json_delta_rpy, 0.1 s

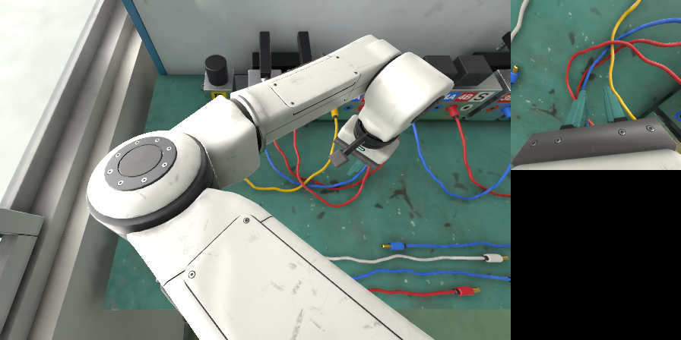R 707 -16 92, -2 -2 -100, 67 74 -2, 30. Base. Head 0 67. Camera 500 195 543, 39 0 -92, 0 -100 0

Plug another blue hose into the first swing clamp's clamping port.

{"arm": {"position": {"x": -13.4, "y": -9.9, "z": -2.2}, "rotation": {"roll": -0.2, "pitch": 0.8, "yaw": -4.2}}}
